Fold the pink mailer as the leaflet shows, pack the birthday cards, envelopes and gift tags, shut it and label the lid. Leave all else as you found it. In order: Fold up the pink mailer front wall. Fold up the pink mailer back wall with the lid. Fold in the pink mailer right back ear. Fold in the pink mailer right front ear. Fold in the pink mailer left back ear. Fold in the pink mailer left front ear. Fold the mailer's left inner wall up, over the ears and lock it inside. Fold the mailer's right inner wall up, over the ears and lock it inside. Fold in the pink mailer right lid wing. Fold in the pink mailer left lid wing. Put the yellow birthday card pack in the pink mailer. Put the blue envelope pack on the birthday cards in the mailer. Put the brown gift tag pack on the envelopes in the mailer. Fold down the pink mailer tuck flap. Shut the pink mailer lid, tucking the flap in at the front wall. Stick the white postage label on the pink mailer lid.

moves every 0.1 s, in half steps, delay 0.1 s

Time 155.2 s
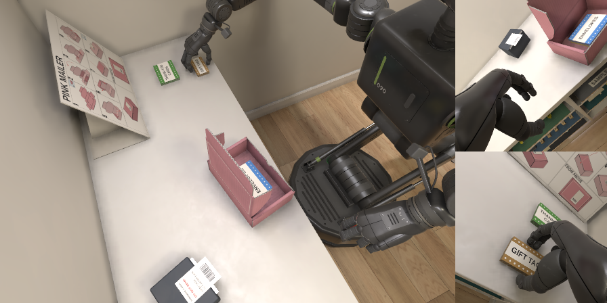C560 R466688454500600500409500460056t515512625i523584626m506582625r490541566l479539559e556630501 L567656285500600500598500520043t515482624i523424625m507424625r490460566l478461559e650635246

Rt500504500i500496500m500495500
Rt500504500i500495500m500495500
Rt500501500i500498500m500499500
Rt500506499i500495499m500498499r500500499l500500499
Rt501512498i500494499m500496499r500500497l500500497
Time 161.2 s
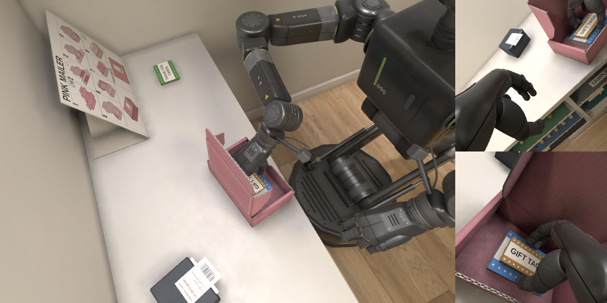C560 R508682330500600500417500444059t515510625i524583626m506583625r490540561l479540555e514632422 L567656285500600500598500520043t515482624i523424625m507424625r490460566l478461559e650635245

Rl500499504
Rr500500502l500500502
Rr500500502
hold
Rr500500501
R502498504
R499498506
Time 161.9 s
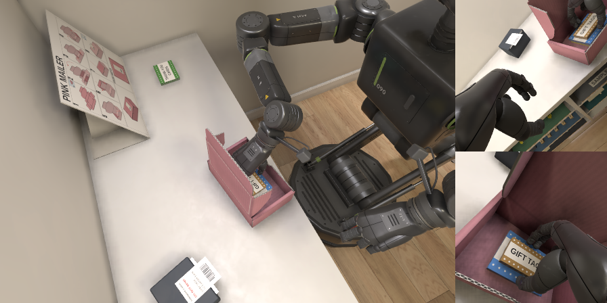C560 R508682330500600500417500444059t515510625i524583626m506583625r490541566l479539559e514632422 L567656285500600500598500520043t515482624i523424625m507424625r490460566l478461559e650635245

hold
hold
hold
R504456504 L475508505500514502500t500504500i500497500m500497500
R505414505t500501500i500499500m500499500e500450500 L450518510500528504500t500503500
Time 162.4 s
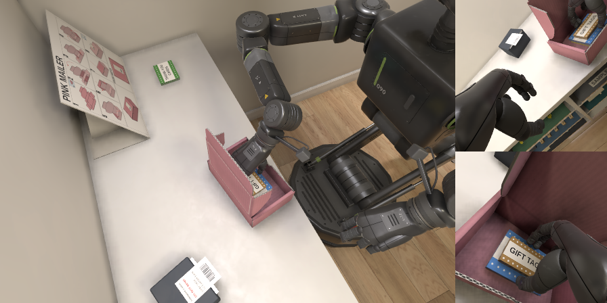C560 R508682330500600500417500444059t515510625i524583626m506583625r490540566l479539559e514632423 L567656285500600500598500520043t515482624i523424625m507424625r490460566l478461559e650635245

R507394507500500502500t500504500m500498500e502438500 L438522511500534504500t500506500i500494500m500494500
R513398510t500501500m500499500e504444502 L438522511499534506500t500502500i500498500m500498500
R515398512498498502500t500503500i500498500m500498500e505448505 L441522509499534506500t500506500i500494500m500494500
R516396514t500507499i500496499m500496499r500500498l500500498 L441522509499534506500t500502500i500498500m500498500
R518394514498498502500t500501500i500500499m500499500r500499500l501500500 L439522505501534506500t500506500i500494500m500494500
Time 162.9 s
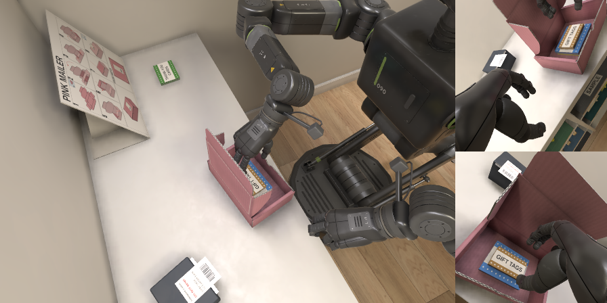C560 R511654332499600499418498443054t515513625i524581626m506581625r490540566l479539559e515616424 L550663287496600501599504488056t515489624i524417625m507417625r490460566l478461559e638644246

R517396512498496504500t500505500i500497500m500496500r500500499l501500500 L439522501503534506500t500502500i500499500m500499500
R513402510t500498500i500500501m500500501r500500501l500500501 L442518495503536508500t500505500i500495500m500495500
R505406507498496504500t500501500i500497500m500498500l500500501e513454495 L441516491503538508500t500502500i500498500m500498500
R491422495498496504500e513458495 L441516485503536508500t500503500i500497500m500497500
R476436485497494506500t500502500i500497500m500497500 L442516483503538508500
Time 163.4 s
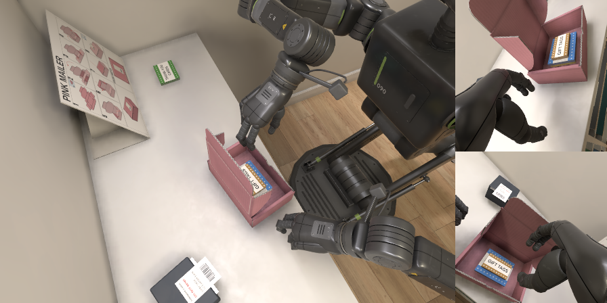C560 R513629334496600497419495441048t515516624i524578625m506578626r490540566l479539559e518603424 L533669286491599506589511457066t515494624i524412626m507412625r490460566l478461559e626651249

R457454473495494505500t500503500m500498500 L442516481503538506500t500502500i500498500m500498500
R442468463493492505500t500507499i500496500m500496499r500500498l500500498 L442516481503538506500t500502500
R429478453493492507500t500504500i500496500m500496500r499500500l501500500 L440516481505538509500
R429484453493492509500t500502500i500498500m500498500l500500501 L440516483505536509500i500499500m500499500
R455492471t500506499i500496499m500496499r500500499l500500499 L442514495503532506500
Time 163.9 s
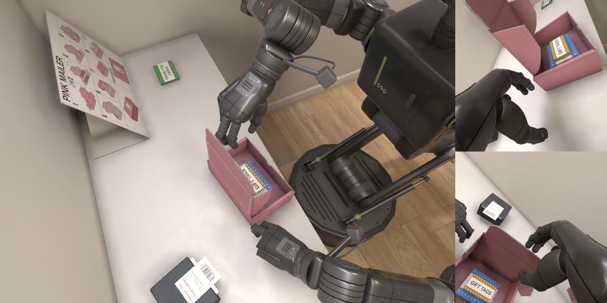C560 R499619324491599493424488436037t515521624i524573626m506573625r490540565l479539559e519603417 L517674281489598515568519429071t515496624i524410626m507410625r490460566l478461559e608654256

R485496492t500501500i500498500m500499500r500500501l500500501 L444514512501528506500
Rt500505499i500496499m500497499r500500499l500500499 L446516532501522506500
Rt500497501i500501501m500501501r500500501l500500501 L446516550500514504500
Ri500501500 L445518570500508502500
L450516581
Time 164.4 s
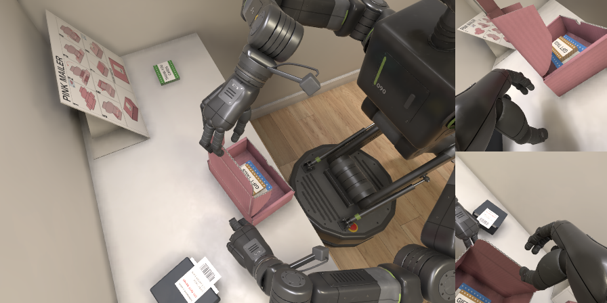C560 R495618321489599491425486435031t515525624i524570625m506571625r490540565l478539559e519603416 L503678287488597519552523418071t515496624i524410626m507410625r490460566l478461559e593654264

Ri500501500 L471510555
L491502521
hold
hold
hold
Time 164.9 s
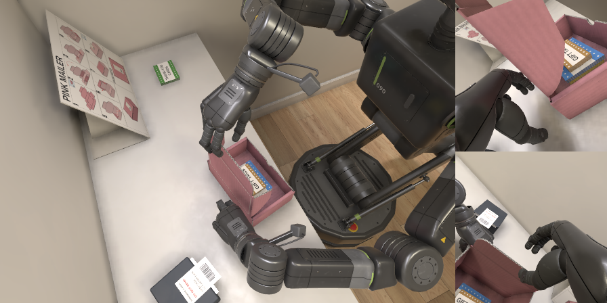C560 R495619321489599491425486436036t515522625i524572625m506572625r490540566l478539560e519603416 L496681298488597519551523417071t515496624i524410626m507410625r490460566l478461559e587655270

hold
L502496504
hold
L502496502
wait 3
R502522502t500503500i500499500m500499500
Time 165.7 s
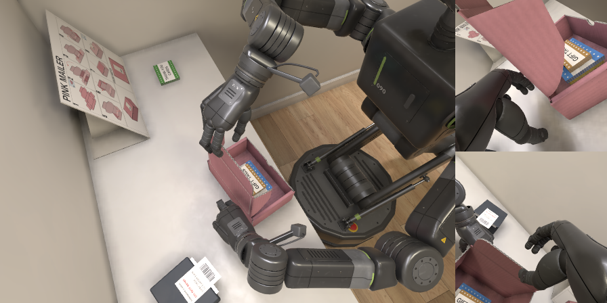C560 R495619321489599491425486436036t515522625i524572625m506572625r490540566l478539560e519603416 L496681298488597520551523417071t515496624i524410626m507410625r490460566l478461559e587655270

R502548500500498500500t500508498i500496499m500496499r500500499l501500499
R500556500t500505500i500495500m500495500r501500500l501500500e491526511
R500544502t501507499i500496500m500496499r500500499l500500499
R502524504t500499500i500500501m500499500r500500501l500500501
Rt500503499i500498499m500497499r499500500l500501500
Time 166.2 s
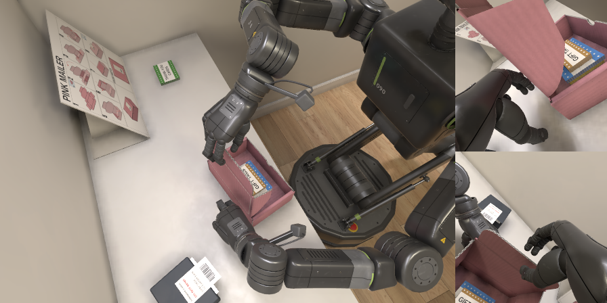C560 R494629321490599491425486435025t515528624i524568625m506567625r490540566l479539559e517608418 L496681298488597520551523417071t515496624i524410626m507410625r490460566l478461559e587655270

Rt500498501i500499500m500500501r500500501l500500501
Rt500500501i500497500m500499501
Rt500502501i500496501m500496501
Rt500505500i500495500m500495500
Rt500505500i500494500m500494500
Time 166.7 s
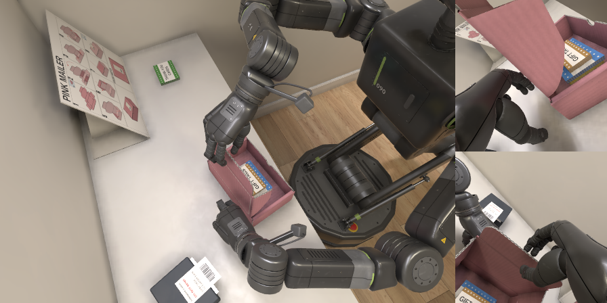C560 R495630321490599491425486435021t515529625i524565626m506565626r490540566l478539560e517608418 L496681298488597520551523417071t515496624i524410626m507410625r490460566l478461559e587655270

Rt500505500i500494500m500494500
Rt500504500i500494500m500494500
Rt500505500i500494500m500494500
Rt500505500i500493500m500494500
Rt500505500m500495500
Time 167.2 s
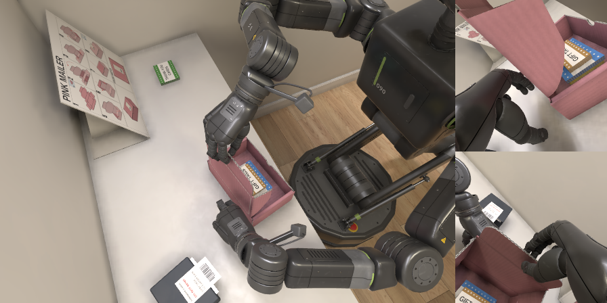C560 R495630321490599491425486435005t515536625i524556626m506556626r490540566l478539560e517608418 L496681298488597520551523417071t515496624i524410626m507410625r490460566l478461559e587655270

Rt500501499m500499499
Rt501511496i498493497m500496497r500500498l501500498
Rt502520492i497489495m499492495r500500497l501500497
Rt503527488i496487494m499489494r500500497
Rt502525489i496487494r500500497l501500497
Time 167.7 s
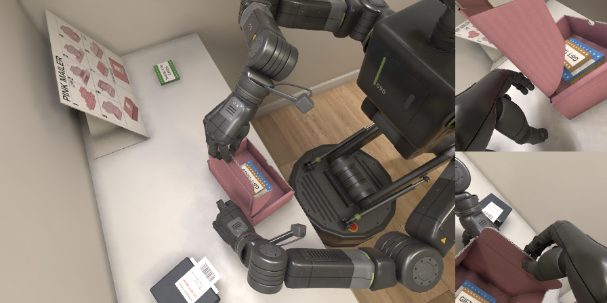C560 R495630321490599491425486435000t516539624i524553626m506551625r490540565l479539558e517608418 L496681298488597520551523417071t515496624i524410626m507410625r490460566l478461559e587655270

Rt502525489i496486494r500500497
Rr500500497l501500498
Rr500500497l500500498
R502498502498500502500
R505500505488500513500r500501497l500500498
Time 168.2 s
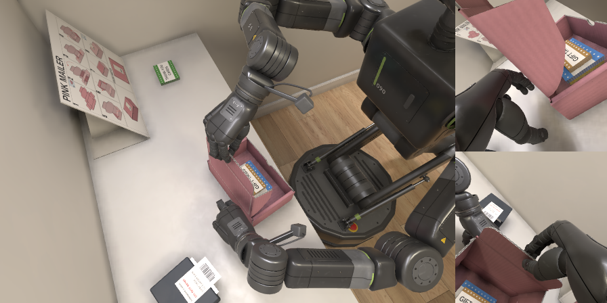C560 R495630321490599491425486435000t516539624i523553626m508551624r490540560l479539555e517608418 L496681298488597520551523417071t515496624i524410626m507410625r490460566l478461559e587655270

R509500509479500522500 L502498504
R511502511477500527500 L503498512e498496498
R511504511475500527500m497489494r499501499l500501499 L503498523
R513508512475500527500 L503498525
R515510512475500527500 L503500527
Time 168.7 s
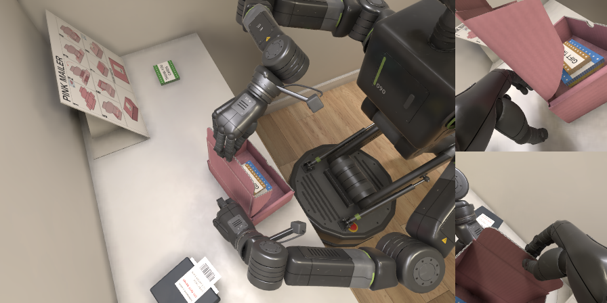C560 R496630322471593475430462439000t516540624i523553626m507551625r490541558l479539552e515613426 L497681300488597519551523417071t515496624i524410626m507410625r490460566l478461559e587655269

R520516516477500527500r500501499l500501499 L503500527
R524522519475500527500e494544532 L503500525
R526528521475500527500e497546526 L502498516
R522534519477500525500t503523490i497484493r500501499l500501499
R520542516477500525500
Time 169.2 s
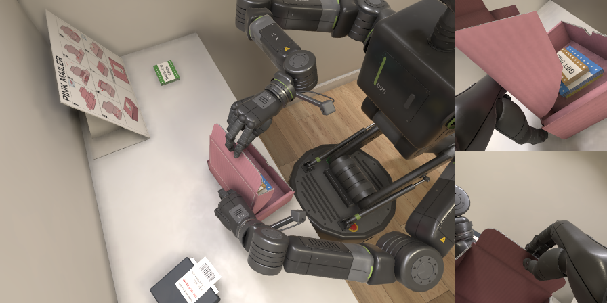C560 R501632325449574456444432452000t515541623i523554626m503552625r490542556l478541551e514622434 L497681305488597519551523417071t515496624i523410626m507410625r490460566l478461559e587657270

R518548514479500526500t502516494i497487495m502489495
R515548510484500520500t500505498i497495498m501496498
R511544507488500513500t499499500i498500500m499500500r500499501l500499501 Li501498500
R509532505495500507500t499499500i499501500m499501500e504526502
R509526507498500504500t499501500i499500500m499499500e502514502 Li501498499
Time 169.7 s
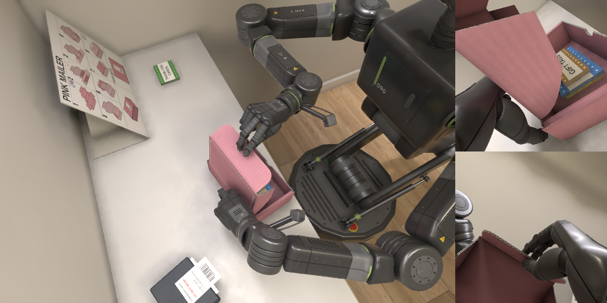C560 R505638329436552444461415466000t515540624i525555626m504554625r490542556l478542551e514637437 L497681306488597520551523417071t515496624i523410626m507410625r490460566l478461559e587657270

R507522507t500501500i499500500m500499500
R505524507t500499499i499501499m499500499
R504524504502502498500t500492499i500509499m500506499r500499502l501500501 Li501499500
R502528504504502496500t500497499i499503498m501500498r500498503l500500503
R502528504505502495500t500493500i499507498m502504499r500498503l500500503
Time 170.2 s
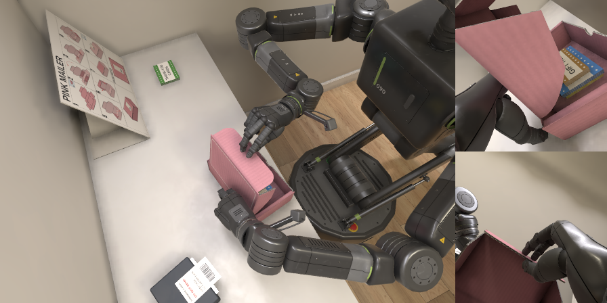C560 R508643330435550443463413467009t515536624i524560626m503560626r490541557l478541552e515640438 L497681305488597519551523417072t515496624i524409625m507410625r490460566l478461559e587657270

R502528504505500495500t500495501m502502499r500500505l500499502
R500528502505500495500t500490501i500508500m503507498r500500504l501498503
R500528500505500495500t500494501i501503501m503503498l501498503
R498526500505500495500t500491500i501506501m503506498r500500502l501499503e502504498
R498524500505500495500i500505500r500500502e502500496 Li500500501
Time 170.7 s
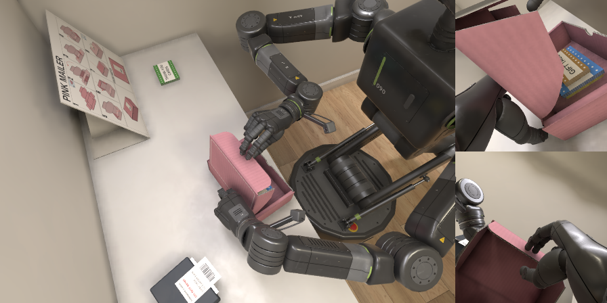C560 R508649331436553444460415465031t515525624i523570625m506574625r490540563l478539557e515643439 L497681306488597519551523417072t515496624i524409625m507410625r490460566l478461559e587657270

R498516500504502496500i500504500m502503499l500500502
Rm501499500r500501502
Rm500497500 Li500501500
Rm500496500
Ri500498499m499495500
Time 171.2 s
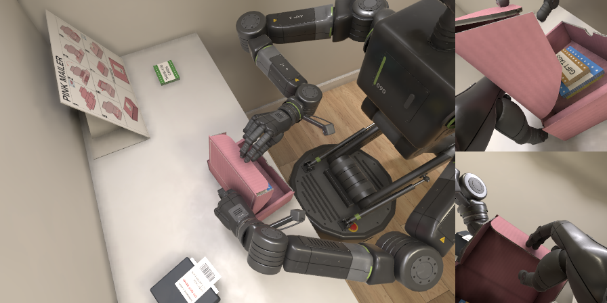C560 R508652331437555445458416464044t514520624i524577626m509580624r490540566l478539559e515643439 L497681306488597520551523417072t515496624i524409626m507410625r490460566l478461559e587657270

Ri500497499m499494500
R498492498509500493500t501503500m498499501r500500499 Li500500499
R494468497518500480500t501507499i499496500m498497500r500500497l501501498
R493448495525500473500t501506499i499498500r500500498
R493440495528500471500t500501500i500499500l500500499e493416489
